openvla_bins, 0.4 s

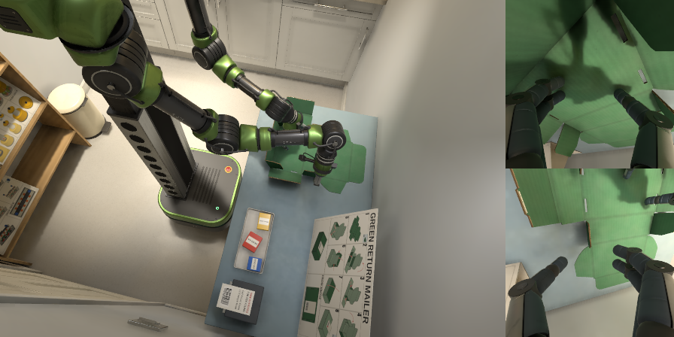R 247 5 1179, 5 18 98, 21 -96 17, 66, tips 0 -42 145, 12 42 147, -12 41 146. L 177 -119 1352, 11 61 79, 83 -49 26, 72, tips 0 45 145, 12 -44 146, -12 -44 146. Base. Camera 2105, 1 -41 -91

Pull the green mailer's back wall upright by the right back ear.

128 130 139 128 128 128 93 128 138 128 128 117 128 128 118 128 128 128 128 128 128 128 115 128 128 128 128 128 128 128 128 128 128 128 128
